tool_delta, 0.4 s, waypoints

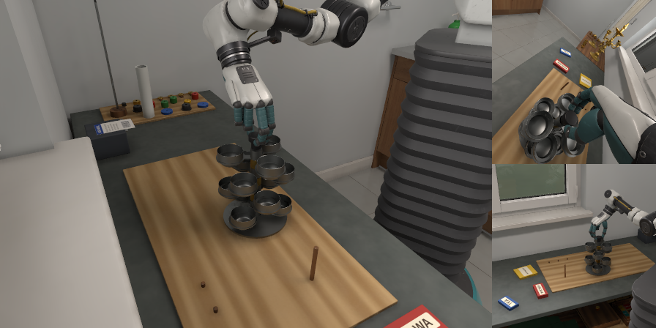R 19 313 627, 0 100 0, 44 0 -90, 30, tips 15 23 124, 24 68 125, 6 69 125, -10 40 66, -21 39 60. Base. Camera 1320, 0 52 85, 100 0 0

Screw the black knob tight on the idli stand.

R501499501500500556480t502522494i499490497m500490496r500501497l501500498 B500500500
